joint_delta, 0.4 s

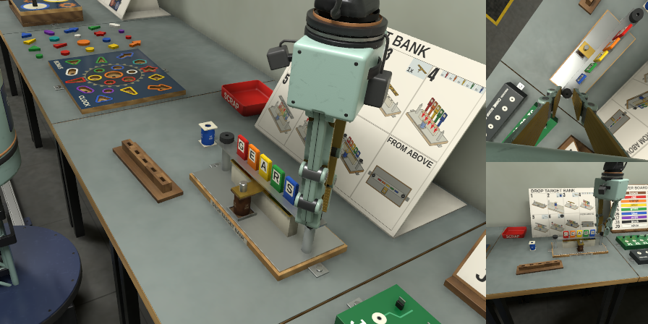R joints 63 50 77 0 53 -6, 456 -828 106, 0 0 -100, 83 55 0, 32. Torso joints 143. Base. Camera 81 -1218 506, 45 71 -54, 86 -51 6

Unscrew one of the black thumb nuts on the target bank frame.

R500501498501502893500 B500500500
